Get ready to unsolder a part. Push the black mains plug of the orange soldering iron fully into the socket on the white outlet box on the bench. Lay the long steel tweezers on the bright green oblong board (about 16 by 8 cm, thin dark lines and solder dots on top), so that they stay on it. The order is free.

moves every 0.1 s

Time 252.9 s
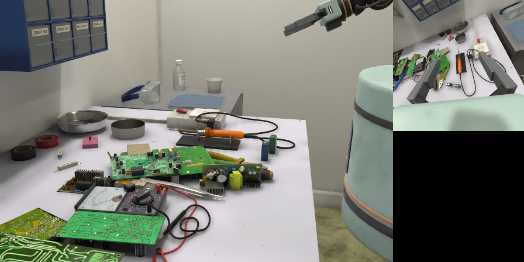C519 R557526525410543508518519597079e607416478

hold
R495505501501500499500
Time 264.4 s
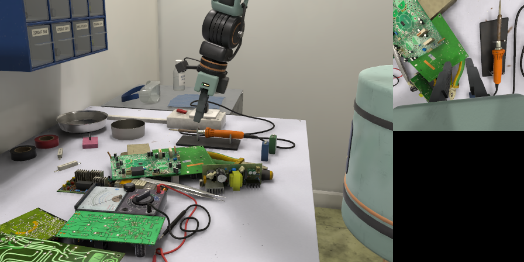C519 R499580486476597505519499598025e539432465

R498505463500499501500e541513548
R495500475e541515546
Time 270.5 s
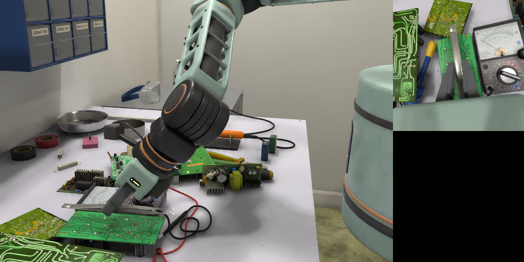C519 R460591396436576509514500599012e520497469

R499514499
hold
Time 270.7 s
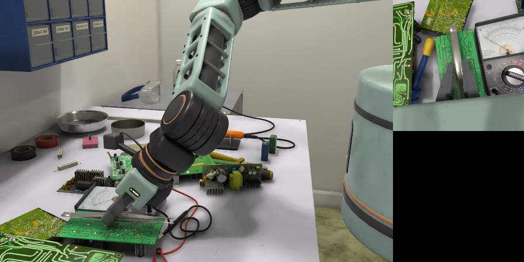C519 R460594396436576509514500599012e520500468

hold
hold
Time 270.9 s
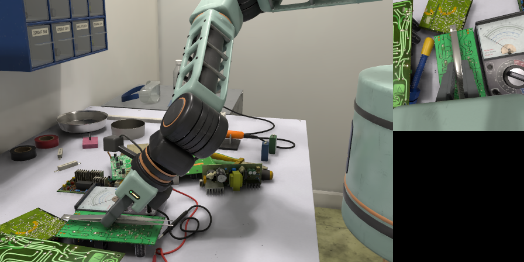C519 R460594396436576509514500599012e520500468

hold
R501501500
R500502500500500500510
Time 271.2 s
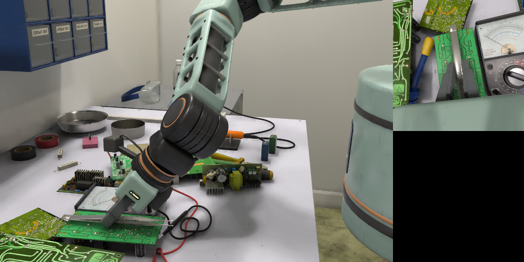C519 R460595396436576509514500599012e520500468

R500502500500500500505
hold
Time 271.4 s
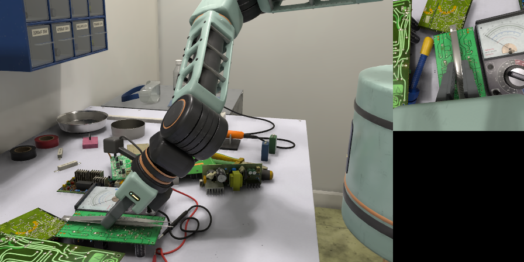C519 R460595396436576509514500599012e520501468

hold
hold
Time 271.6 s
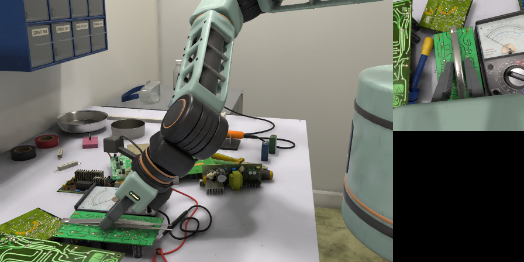C519 R460595396436576509514500599019e520501468

hold
hold
hold
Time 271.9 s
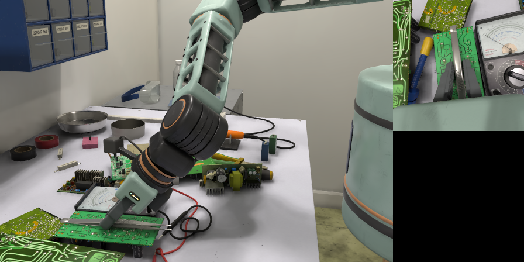C519 R460595396436576509514500599017e520501468

R501498500
R504492499
R508483499500500500540
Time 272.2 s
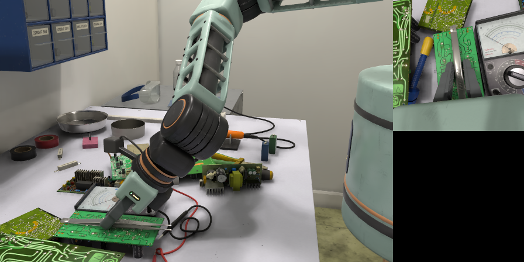C519 R460595396436576509514500599017e520500468

R513472498500500500540
R519464497500500500540
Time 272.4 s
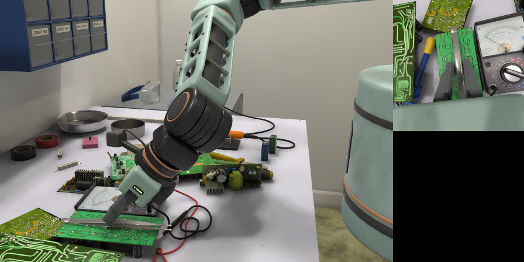C519 R462591395436576509514500599017e520498469

R525460496500500500540
R530460496500500500540e507477510
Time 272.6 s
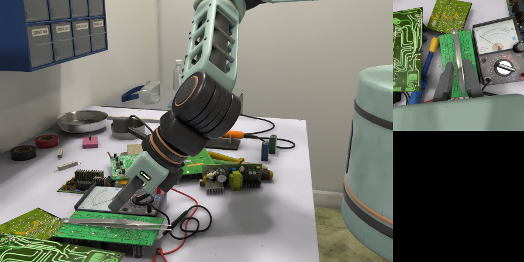C519 R464587395436576509514500599018e521494470

R530464496500500500540
R527470496500500500521
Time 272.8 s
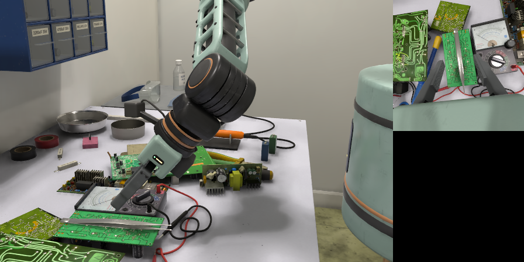C519 R470579394436576509513500599057e522490472

R518480497
hold
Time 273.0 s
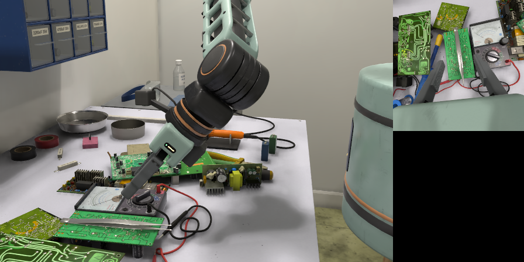C519 R474575394436576509513500599059e523488473

R504496500
hold
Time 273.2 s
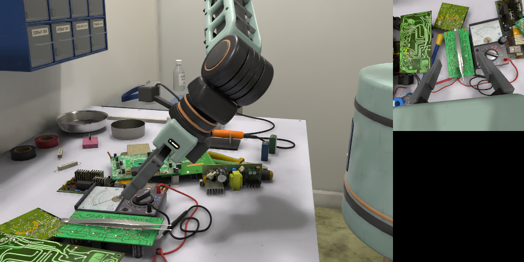C519 R474574394436576509514500599072e523487473

hold
hold
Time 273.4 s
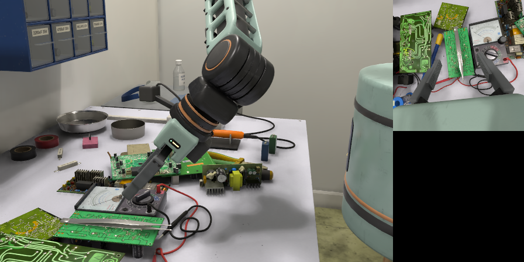C519 R475574394436576509514500599072e523487473

hold
hold
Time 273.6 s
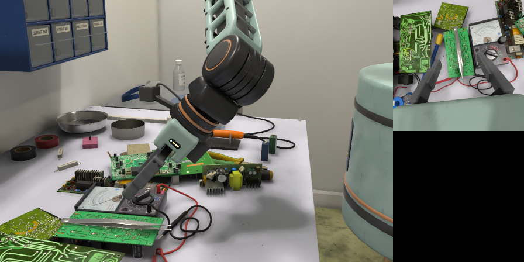C519 R475574394436576509514500599072e523487473

hold
hold
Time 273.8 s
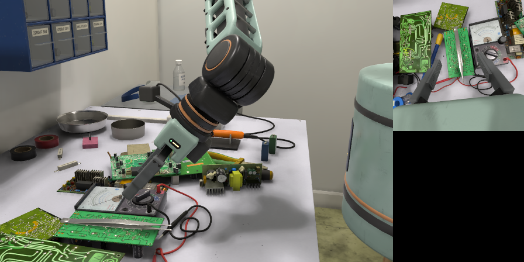C519 R475574394436576509514500599072e523487473

hold
hold
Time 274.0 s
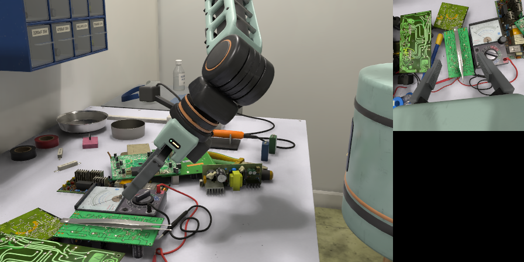C519 R475574394436576509514500599072e523487473

done
